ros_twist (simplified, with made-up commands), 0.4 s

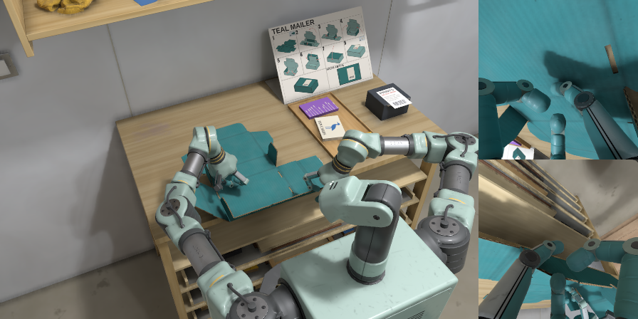R 447 -181 28, 18 31 -94, -17 95 28, 10, tips 0 0 147, 17 10 108, -17 9 108. L 634 21 14, 1 -35 -94, 1 94 -35, 11, tips 0 -3 146, 16 -10 108, -16 -10 108. Base. Camera -318 356 1061, 69 -26 -68, -39 -92 -5

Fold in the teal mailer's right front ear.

right_twist: {linear: {x: 0.089, y: -0.009, z: 0.055}, angular: {x: -0.12, y: 0.11, z: -0.16}}
right_gripper: {position: 0.010}
right_thumb: {thumb_x: 0.000, thumb_y: 0.000, thumb_z: 0.000}
right_index: {index_x: 0.000, index_y: 0.000, index_z: 0.000}
right_middle: {middle_x: 0.000, middle_y: 0.000, middle_z: 0.000}
left_twist: {linear: {x: 0.000, y: 0.000, z: 0.000}, angular: {x: 0.00, y: 0.00, z: 0.00}}
left_gripper: {position: 0.028}
left_thumb: {thumb_x: 0.000, thumb_y: 0.007, thumb_z: 0.001}
left_index: {index_x: 0.000, index_y: 0.000, index_z: 0.000}
left_middle: {middle_x: 0.000, middle_y: 0.000, middle_z: 0.000}
cmd_vel: {linear: {x: 0.000, y: 0.000}, angular: {z: 0.000}}
